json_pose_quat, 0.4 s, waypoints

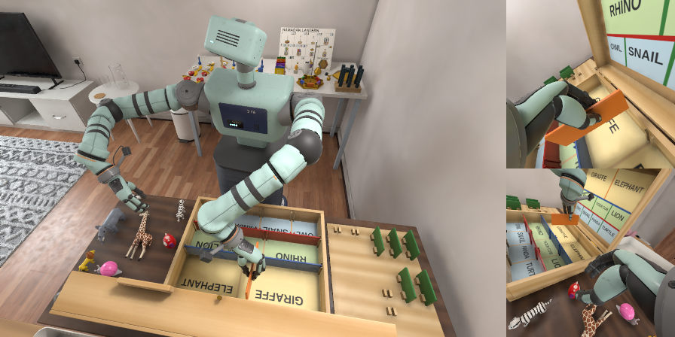R 515 -219 200, -27 34 -90, 77 63 0, 34, tips 13 16 104, 20 62 105, 6 63 105. L 621 176 149, 28 8 -96, 14 -99 -4, 1, tips 13 -31 104, 21 -45 105, 5 -46 105. Base. Camera 854 257 818, -67 -20 -71, -28 96 -1
{"right": {"position": [0.515, -0.219, 0.200], "rotation": [0.201, -0.416, -0.881, -0.097], "gripper": 0.034, "thumb": [0.013, 0.016, 0.104], "index": [0.020, 0.062, 0.105], "middle": [0.006, 0.063, 0.105]}, "left": {"position": [0.621, 0.176, 0.149], "rotation": [0.029, -0.987, -0.066, -0.142], "gripper": 0.001, "thumb": [0.013, -0.031, 0.104], "index": [0.021, -0.045, 0.105], "middle": [0.005, -0.046, 0.105]}, "base": [0.000, 0.000, 0.000]}

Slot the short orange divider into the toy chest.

{"right": {"position": [0.515, -0.220, 0.200], "middle": [0.006, 0.062, 0.105]}, "left": {"position": [0.628, 0.132, 0.134], "rotation": [0.027, -0.987, -0.064, -0.145], "gripper": 0.000, "thumb": [0.015, -0.045, 0.099], "index": [0.018, -0.037, 0.102], "middle": [0.005, -0.040, 0.102]}}
